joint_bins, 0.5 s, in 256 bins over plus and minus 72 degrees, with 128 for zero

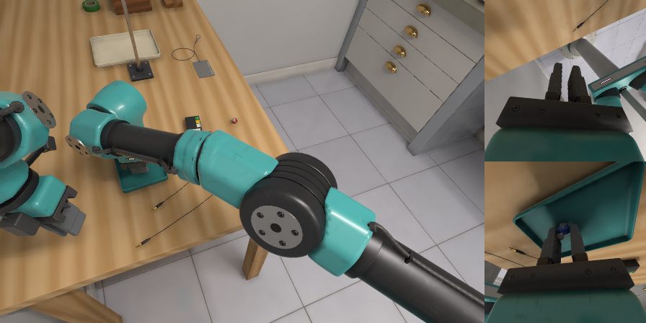R joints -33 87 31 -18 74 145, 749 203 27, 0 -1 -100, 97 -26 0, 18. L joints 6 32 97 -4 60 -32, 579 338 152, -17 -30 -94, -47 -81 34, 14. Camera 283 201 633, 50 -31 -81, -43 -90 8

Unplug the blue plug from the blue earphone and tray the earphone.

128 129 127 128 128 128 83 128 128 128 128 128 128 38
